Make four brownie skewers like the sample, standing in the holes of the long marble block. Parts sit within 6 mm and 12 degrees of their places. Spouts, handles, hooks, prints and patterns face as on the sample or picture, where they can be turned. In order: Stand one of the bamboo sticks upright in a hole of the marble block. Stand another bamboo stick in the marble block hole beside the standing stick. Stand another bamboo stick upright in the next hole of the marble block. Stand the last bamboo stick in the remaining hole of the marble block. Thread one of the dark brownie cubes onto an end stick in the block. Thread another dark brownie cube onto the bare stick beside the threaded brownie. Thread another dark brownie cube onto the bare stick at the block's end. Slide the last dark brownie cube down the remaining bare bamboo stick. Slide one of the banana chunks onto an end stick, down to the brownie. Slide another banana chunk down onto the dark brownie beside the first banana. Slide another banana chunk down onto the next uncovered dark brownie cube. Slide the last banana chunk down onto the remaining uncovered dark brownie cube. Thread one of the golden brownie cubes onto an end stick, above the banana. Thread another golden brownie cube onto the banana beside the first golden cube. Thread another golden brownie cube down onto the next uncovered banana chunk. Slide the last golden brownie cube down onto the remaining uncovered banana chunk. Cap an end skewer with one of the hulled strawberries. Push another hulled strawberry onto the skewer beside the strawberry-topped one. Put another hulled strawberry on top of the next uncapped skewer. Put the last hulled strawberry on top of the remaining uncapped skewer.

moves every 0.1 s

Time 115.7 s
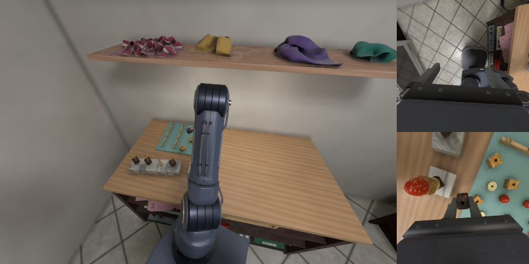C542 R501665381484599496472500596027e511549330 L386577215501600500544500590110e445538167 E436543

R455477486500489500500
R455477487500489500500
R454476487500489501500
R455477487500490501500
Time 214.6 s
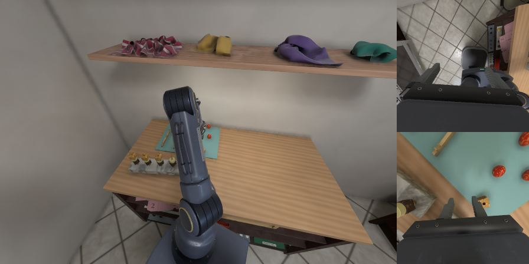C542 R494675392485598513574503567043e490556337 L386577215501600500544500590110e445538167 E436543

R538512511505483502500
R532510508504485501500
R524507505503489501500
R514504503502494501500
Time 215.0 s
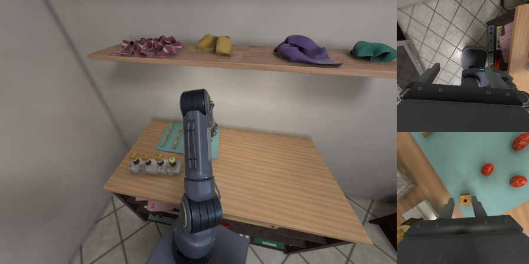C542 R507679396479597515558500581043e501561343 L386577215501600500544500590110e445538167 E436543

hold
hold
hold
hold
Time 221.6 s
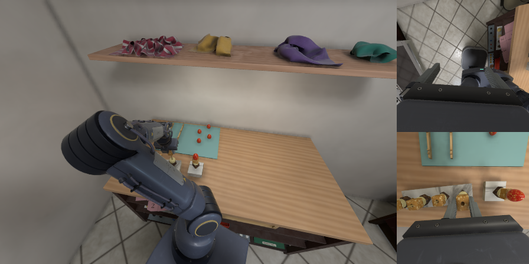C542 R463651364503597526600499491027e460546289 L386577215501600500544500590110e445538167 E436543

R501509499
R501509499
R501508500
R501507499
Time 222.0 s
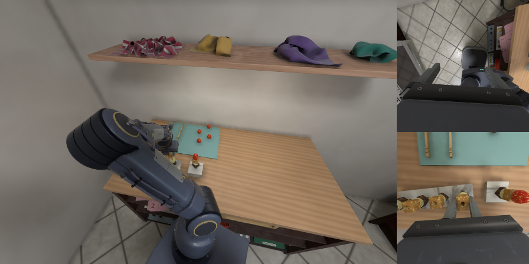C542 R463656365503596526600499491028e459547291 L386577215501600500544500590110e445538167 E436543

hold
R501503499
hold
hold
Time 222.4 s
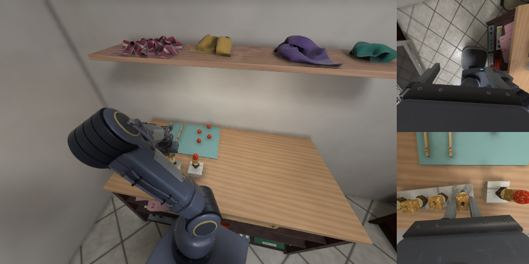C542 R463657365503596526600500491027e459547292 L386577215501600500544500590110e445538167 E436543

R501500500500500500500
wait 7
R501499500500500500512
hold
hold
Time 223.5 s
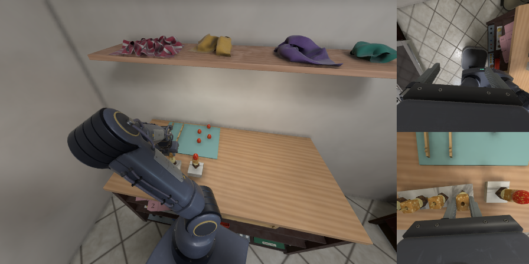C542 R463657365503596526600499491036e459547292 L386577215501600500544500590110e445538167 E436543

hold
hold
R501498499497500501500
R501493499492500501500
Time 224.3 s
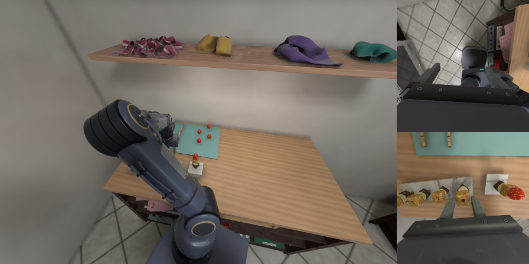C542 R463650364500600504600501491039e463546298 L386577215501600500544500590110e445538167 E436543

R501492499493500500500
R501496499497500500500
hold
R500500499500500501474
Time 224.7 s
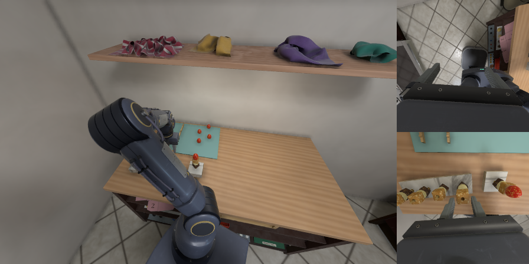C542 R463649364500600500600500492039e463546300 L386577215501600500544500590110e445538167 E436543

R500500500
hold
hold
hold
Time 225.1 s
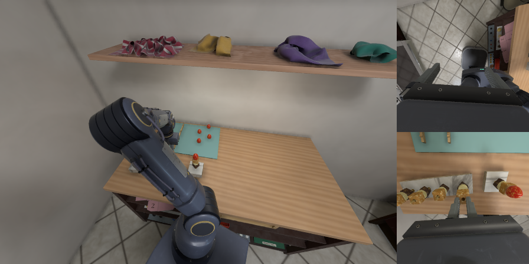C542 R463649364499600499600501492013e464546300 L386577215501600500544500590110e445538167 E436543

hold
hold
R501503499
R501508499
R501514499
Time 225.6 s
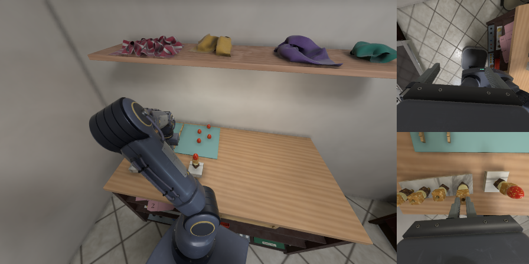C542 R463651364499600499600501492013e463547301 L386577215501600500544500590110e445538167 E436543

R501518499
R500523498
R500524498
R500518499
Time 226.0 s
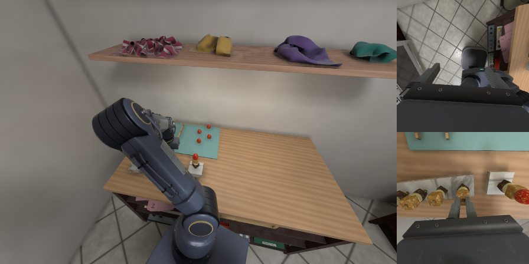C542 R462659364499600500600501492014e461549305 L386577215501600500544500590110e445538167 E436543

R501509499
hold
hold
hold
R501499499
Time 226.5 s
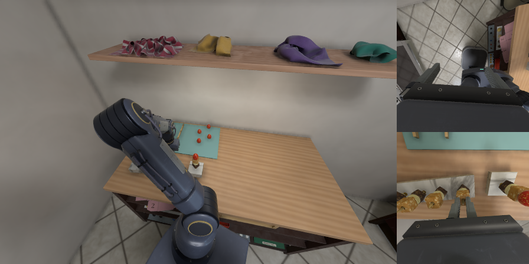C542 R462661364499600500600501491014e460550306 L386577215501600500544500590110e445538167 E436543

R501495501
R502493511e496503503
R503493522500500500531e495507511
R506496530
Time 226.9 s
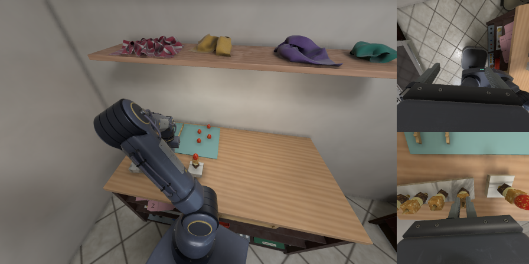C542 R463658369499600500600500491013e459551308 L386577215501600500544500590110e445538167 E436543

R510499532501500500500
R518504534504500500500
R525511534507499500500
R530516536509499499500
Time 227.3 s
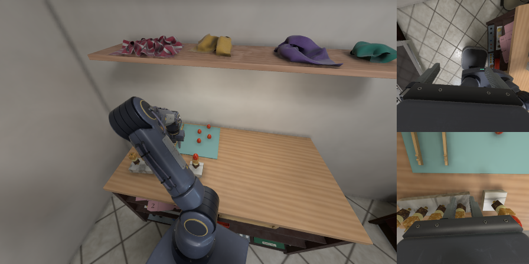C542 R468660381500600503600500492031e461555318 L386577215501600500544500590110e445538167 E436543

R533517538509500499500e507514529
R535518539509500499500e509516531
R535519539509500500500e513517531
R534519539509499500500
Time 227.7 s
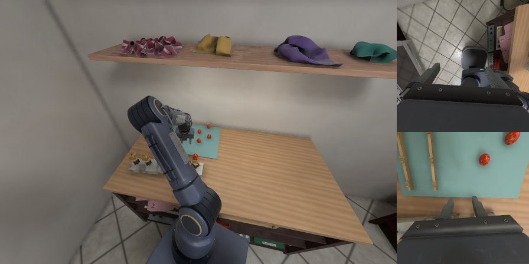C542 R484669400501599517600500492044e465562331 L386577215501600500544500590110e445538167 E436543

R534518538509499499500
R535517539509500499500
R533517537509500500500
R527514530507499500500
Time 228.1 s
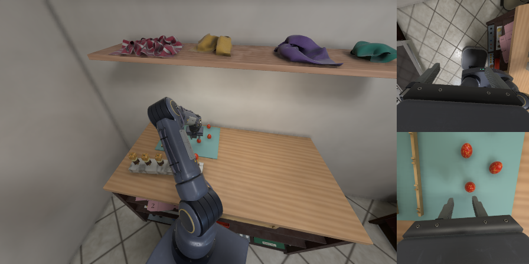C542 R498677416502596529600500493044e474570344 L386577214501600500544500590110e445538167 E436543

R520509522506500500500
R510504511
hold
hold
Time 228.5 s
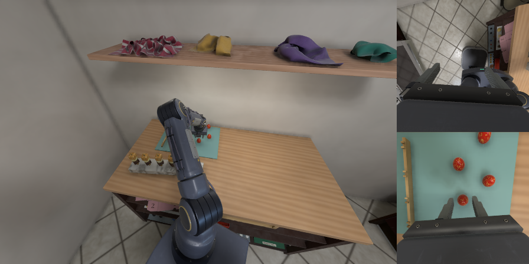C542 R503680423502594534600501493044e478573348 L386577215501600500544500590110e445538167 E436543

hold
hold
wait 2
R499498498
hold
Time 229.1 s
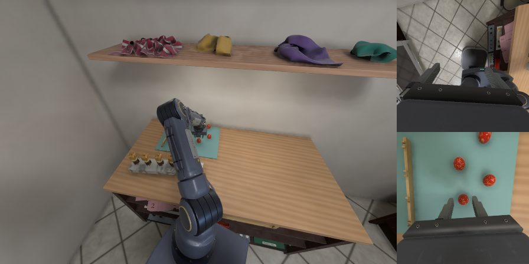C542 R503680422502594534600501493044e478573348 L386577215501600500544500590110e445538167 E436543

hold
hold
R501510499
R500521499500500499500e497514508
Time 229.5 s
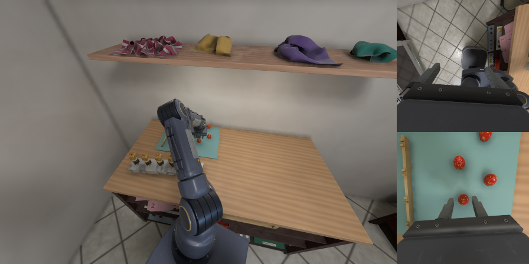C542 R503683422502594534600500493044e478574349 L386577215501600500544500590110e445538167 E436543

R500525499e497517509
R500522499e500514508
R502513499e502508505
Re501502502
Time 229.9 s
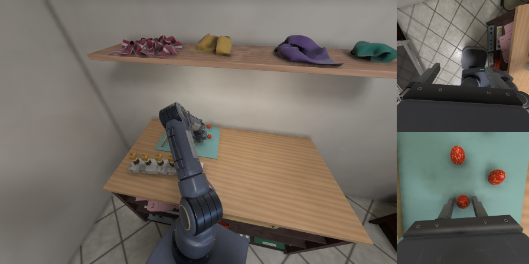C542 R503690422503594534600500493044e478580352 L386577214501600500544500590110e445538167 E436543

hold
R500498499501499500485
hold
R501499499500500500500
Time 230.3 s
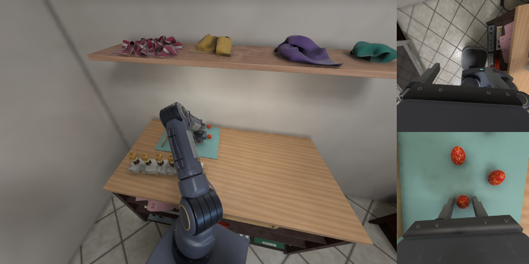C542 R503691422502594534600500494044e479580352 L386577215501600500544500590110e445538167 E436543

hold
R500499499
hold
R500496498
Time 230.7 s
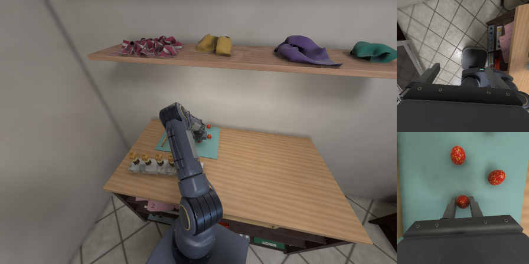C542 R503691422502594534600500494031e478580352 L386577215501600500544500590110e445538167 E436543

R499486498
R496475497
R484469490
R470470482
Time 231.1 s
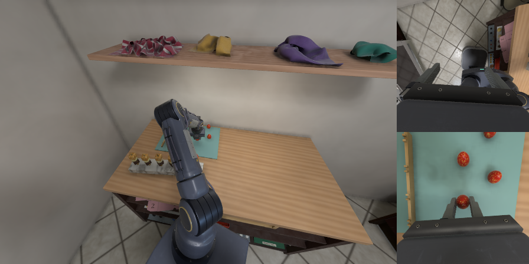C542 R498680419502594534600500494031e476574347 L386577214501600500544500590110e445538167 E436543

R460475477
R458481476e471485471
R456484475e469488469
R456485475e471490468
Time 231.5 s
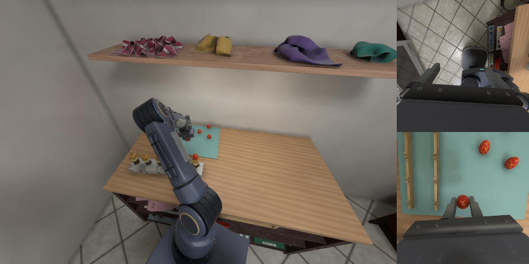C542 R482673411502594534600500494031e464566335 L386577215501600500544500590110e445538167 E436543

R456484475e473492467
R456484475500499500500e473494465
R456485475e474496464
R457485475e476498465
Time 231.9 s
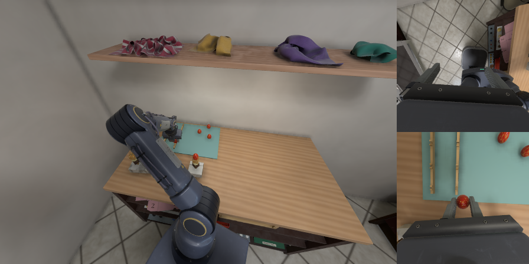C542 R461666399502594534600500495031e454562320 L386577215501600500544500590110e445538167 E436543

R456485475e476500464
R457485476e479502464
R456484475e481504464
R457485476e483505466
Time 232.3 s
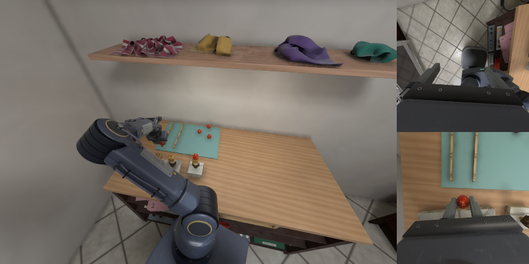C542 R442659389502594534600500494031e445563304 L386577215501600500544500590110e445538167 E436543

R456484475500499500500e484506467
R456485475e486507468
R457485476e488508471
R456485476e489510473
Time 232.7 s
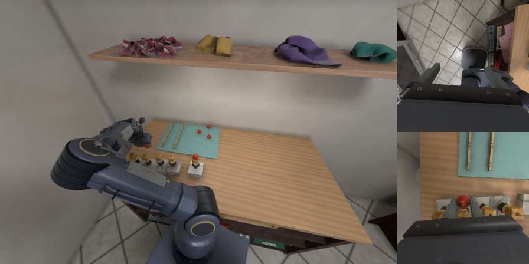C542 R423653378502594534600499495031e439566290 L386577215501600500544500590110e445538167 E436543

R457485476e491510476
R459485477e492510479
R467487481e494508485
R476491486e496506491
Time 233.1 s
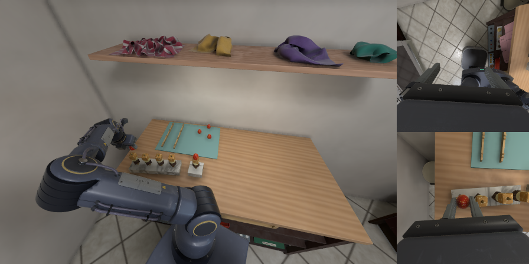C542 R407647369502594535600499495031e435569281 L386577215501600500544500590110e446538167 E436543

R487495492500499501500e498503496
hold
hold
hold
hold
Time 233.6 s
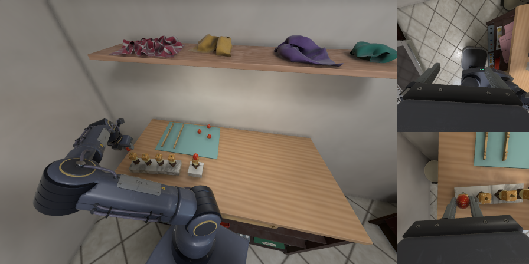C542 R404647368502594534600500496031e435570279 L386577215501600500544500590110e445538167 E436543

hold
R502500501
R502500502
hold
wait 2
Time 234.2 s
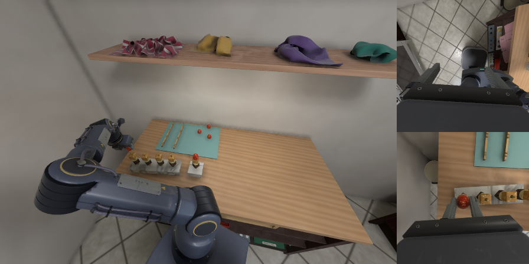C542 R405647368501594534600500496031e435570280 L386577215501600500544500590110e445538167 E436543

R500508497
R499515495
R499516496
R500511499
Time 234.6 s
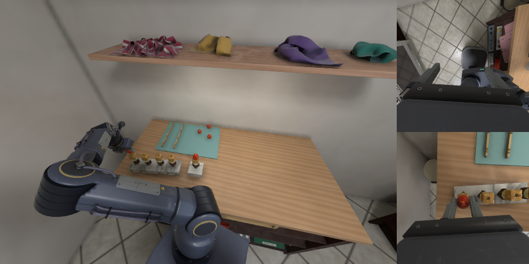C542 R404651367501594534600500496031e434572279 L386577215501600500544500590110e445538167 E436543

R501509500
R501509500
R503510502
R505510505
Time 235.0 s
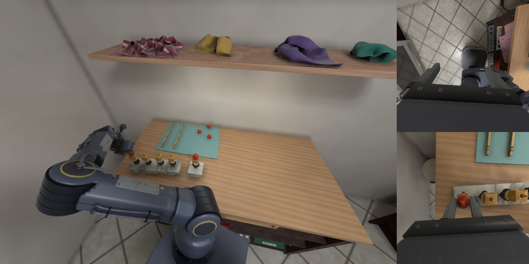C542 R404656368501594535600500496031e433573280 L386577215501600500544500590110e445538167 E436543

R505509505
R503507504
R501504500
R500503497
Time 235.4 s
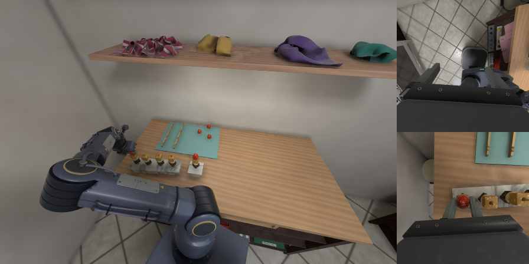C542 R405658369501594535600500496031e432574282 L386577215501600500544500590110e445538167 E436543

R500502497
hold
hold
R501499500500500500500
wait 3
R501500500500500500514
hold
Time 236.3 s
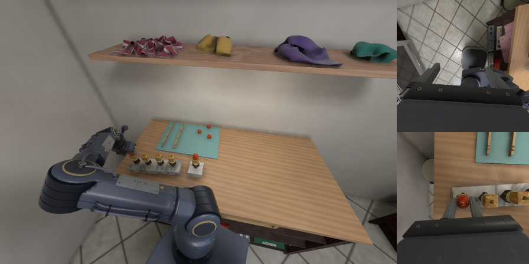C542 R405658369501594535600500496031e432574281 L386577215501600500544500590110e445538167 E436543

hold
hold
hold
hold
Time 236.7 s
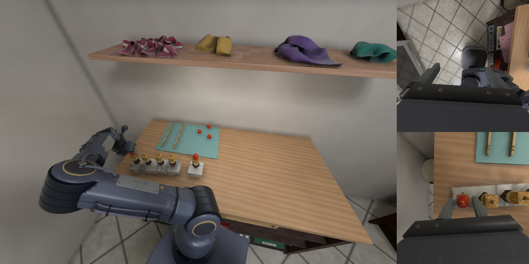C542 R405659369501594535600500496045e432574281 L386577215501600500544500590110e445538167 E436543

R501498500
R501490498
R501480496499500500500
R502471496
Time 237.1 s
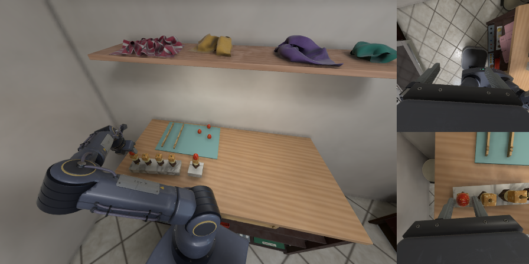C542 R405656368502594535600500496045e434572280 L386577214501600500544500590110e446538167 E436543

R505465498
R517474508
R532488522
R540501531e507492522
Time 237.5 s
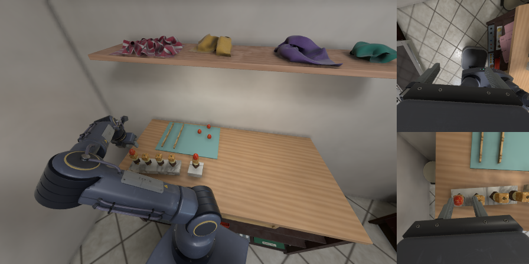C542 R411644371502594534600500496045e439565283 L386577215501600500544500590110e445538167 E436543

R543510534
R542514533
R542515533500501500500
R541514533
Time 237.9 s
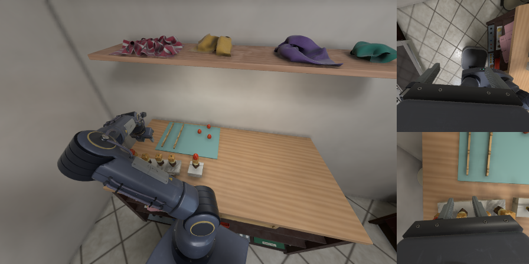C542 R429650386502594534600500495045e442563296 L386577215501600500544500590110e445538167 E436543

R541514533e509502535
R540514532e510503535
R541514533e513504537
R540514533e515505538
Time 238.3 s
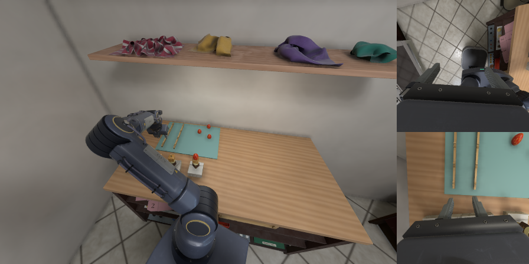C542 R444655398502594534600500495045e447564311 L386577215501600500544500590110e445538167 E436543

R542515533e516508538
R541514532
R542514533501501500500
R542513533
